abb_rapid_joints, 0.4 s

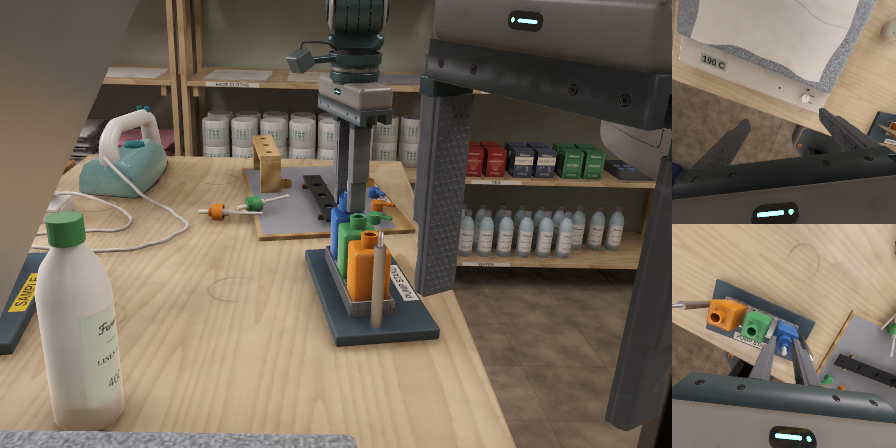R joints 100 13 -101 107 -84 79 67, 514 29 980, 0 0 -100, 43 -90 0, 29. L joints 109 86 -88 103 96 -109 49, 444 598 1110, 0 0 -100, 50 -86 0, 128. Torso joints 722. Base. Camera 545 895 1278, -1 -93 -36, -100 0 3
T_ROB_R: MoveAbsJ [99.7,13.0,-101.1,106.7,-83.6,78.9,66.8], vmax, fine, tool0;
T_ROB_R: g_MoveTo 28.9;
T_ROB_L: MoveAbsJ [108.6,86.2,-88.5,103.5,95.9,-109.0,48.5], vmax, fine, tool0;
T_ROB_L: g_MoveTo 128.0;
Set_torso [721.6];
Set_base [0.0,0.0,0.0];

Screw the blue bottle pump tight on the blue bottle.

T_ROB_R: MoveAbsJ [101.8,12.5,-103.7,106.5,-81.8,76.3,127.6], vmax, fine, tool0;
T_ROB_R: g_MoveTo 20.0;
